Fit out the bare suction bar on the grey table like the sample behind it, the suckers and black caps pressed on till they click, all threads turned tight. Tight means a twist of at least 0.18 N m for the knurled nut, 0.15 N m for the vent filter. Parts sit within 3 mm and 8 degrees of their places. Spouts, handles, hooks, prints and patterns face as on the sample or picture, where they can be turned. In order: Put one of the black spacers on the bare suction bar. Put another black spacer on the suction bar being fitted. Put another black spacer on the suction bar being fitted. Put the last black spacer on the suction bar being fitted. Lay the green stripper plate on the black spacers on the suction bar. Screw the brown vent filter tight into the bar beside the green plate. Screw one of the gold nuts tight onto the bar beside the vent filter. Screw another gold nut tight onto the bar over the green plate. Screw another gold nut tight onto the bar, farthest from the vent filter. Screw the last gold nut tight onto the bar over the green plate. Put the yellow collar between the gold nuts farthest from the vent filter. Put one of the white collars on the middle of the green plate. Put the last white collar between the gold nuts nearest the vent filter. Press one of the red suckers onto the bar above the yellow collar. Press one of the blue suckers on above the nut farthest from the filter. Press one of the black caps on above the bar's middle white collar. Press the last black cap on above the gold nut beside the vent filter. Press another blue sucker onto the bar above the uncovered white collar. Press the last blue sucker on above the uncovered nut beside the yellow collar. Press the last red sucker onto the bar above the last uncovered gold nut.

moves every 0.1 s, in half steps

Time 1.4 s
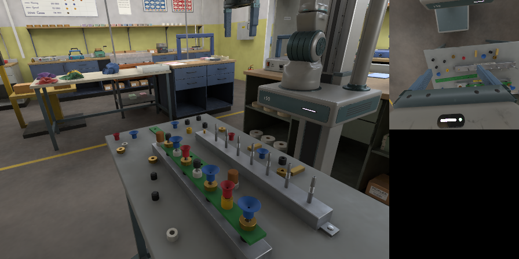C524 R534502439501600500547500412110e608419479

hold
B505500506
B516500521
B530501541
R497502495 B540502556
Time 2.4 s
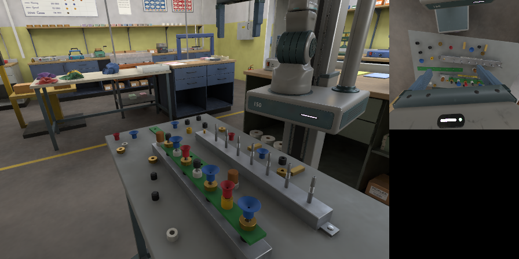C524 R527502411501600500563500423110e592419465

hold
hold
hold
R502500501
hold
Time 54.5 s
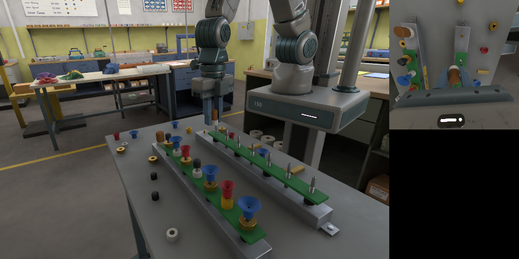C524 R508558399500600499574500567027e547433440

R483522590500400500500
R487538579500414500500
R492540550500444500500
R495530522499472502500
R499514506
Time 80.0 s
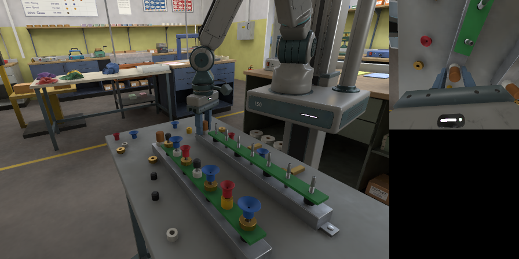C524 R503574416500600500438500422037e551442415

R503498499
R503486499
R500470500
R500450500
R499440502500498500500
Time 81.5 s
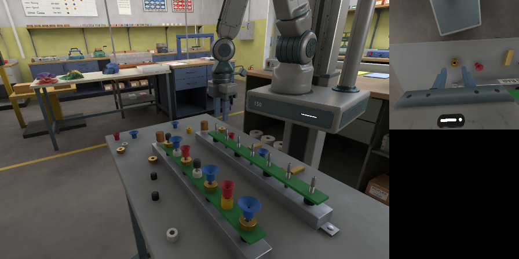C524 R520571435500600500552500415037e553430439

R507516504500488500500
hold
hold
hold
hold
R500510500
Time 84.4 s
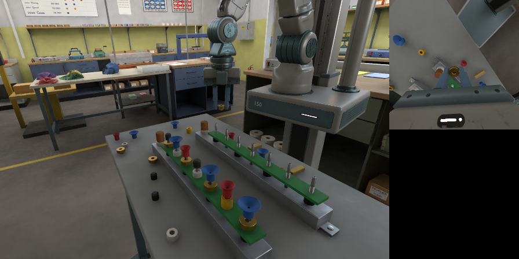C524 R518556421500600500600500499025e562425444

R488488444500386500500
R487496446500386500500
R489500447500386500500
R490500445500386500500
R489500447498390499500
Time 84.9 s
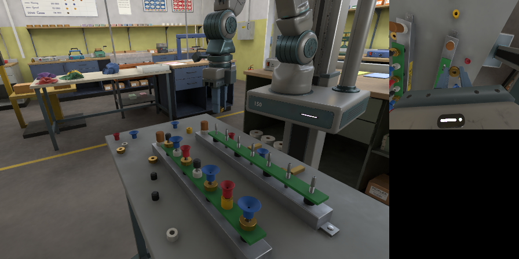C524 R515554409500600500562499578025e557427443

R491500452497400501500e475512492
R494504468497432501500e484510492
R498508483499464502500
R498506495500486500500
hold
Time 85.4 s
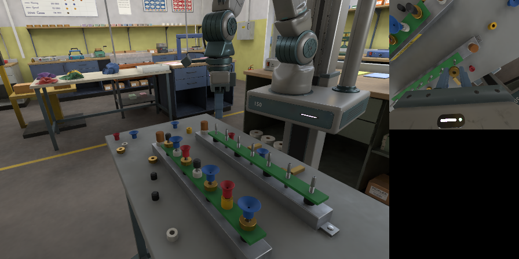C524 R513555401500600500505500600025e553430441

hold
hold
hold
R497504501
R495508502
R493510501
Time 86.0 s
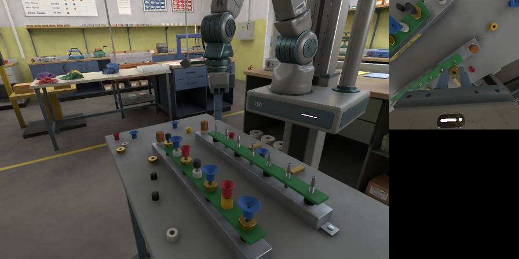C524 R513556401500600500504500600025e552430441

R493512501
R495512502
R497514501
R498516499
R500518500
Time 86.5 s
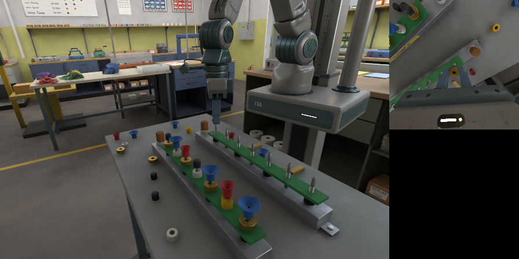C524 R511560401500600500504500600025e549432440

R500520500
R500522500
R500526500
R500530500
R500526500
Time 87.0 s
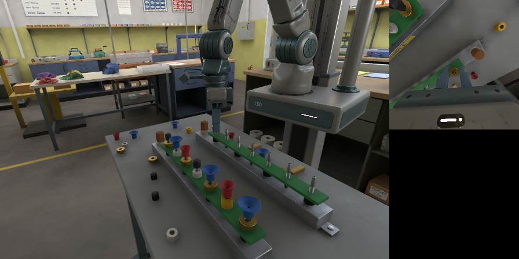C524 R511566401500600500504500600025e545435437

R502520501500508500500
R500510500500548500500
R500504500500594500500
R499504502500622500500
R499504502502628501500
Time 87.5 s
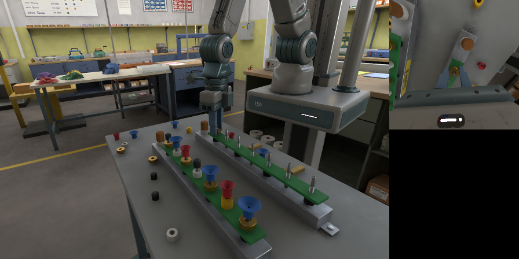C524 R511568401500600500563500577025e547435432

R499504502502628501500
R499504502500628500500
R498504504500628500500
R498504504500628500500e527506460
R500504504500630500500
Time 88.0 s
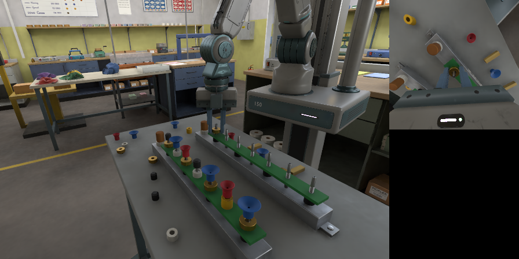C524 R511568401500600500598500478025e553436424

R500504504500630500500
R499504506501628498500
R499504506501628498500
R499504506502630501500
R499504506502630501500
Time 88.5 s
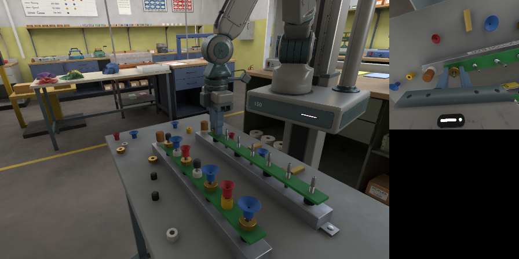C524 R512568400500600500523500403025e560438415

R499504506502628501500
R499504506502628501500e531522453
R499504506502630501500
R499504506502630501500
R499504506502628501500
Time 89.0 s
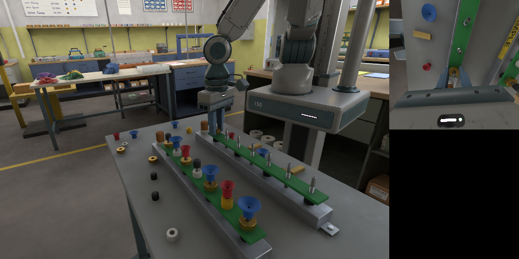C524 R512568400500600500423500437025e568442405

R499504506502628501500
R499504506502628501500e532534451
R499504506502620501500
R499504506502580501500
hold
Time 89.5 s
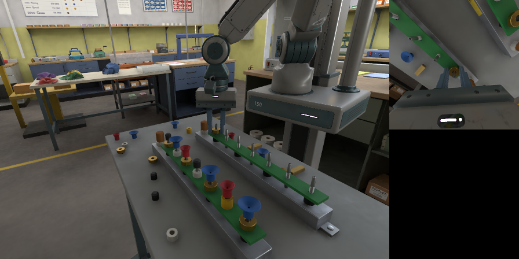C524 R512568400500600500402501521025e575449395

R499504506502508501500
hold
hold
R499500502500500500500
hold
hold
hold
R500500500
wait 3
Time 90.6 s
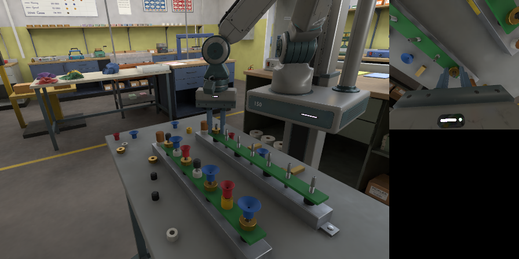C524 R512568400500600500402500522024e575449395

R500500500500500500510
R500500500500500500509
hold
hold
hold
R499502502500470500500
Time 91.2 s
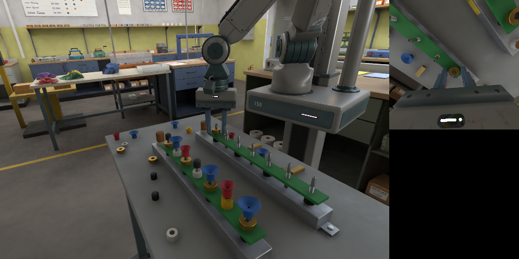C524 R512568400500600500402500521033e575449395

R499504506500424500500
R499502506501388498500
R500500504501376498500
R500498500500376500500
R500498500500376500500e474478538
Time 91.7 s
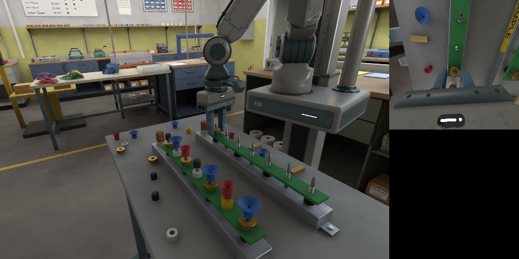C524 R512568401500600500428500430033e568443404

R498498499501376498500
R499500497501376498500
R498500499499376497500
R502500501499376497500
R500498500500376500500e475488535
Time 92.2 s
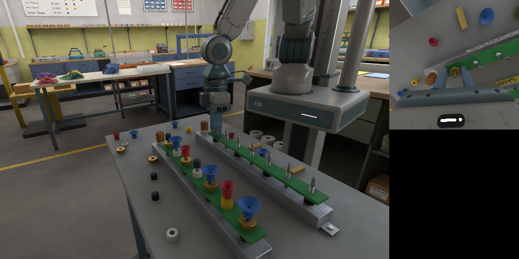C524 R511568401500600500529500404033e561438414

R501498498500376500500
R501500498500376500500
R500500500501376498500
R500500500501376498500
R500498500498376499500e477496531
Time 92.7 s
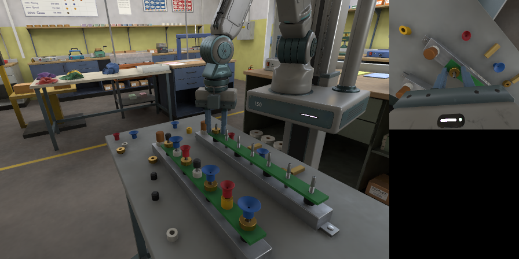C524 R511568401500600501598500482033e554436422

R500500500498378499500
R500500500500378500500
R501498498500376500500
R500498500500376500500
R500500500500376500500
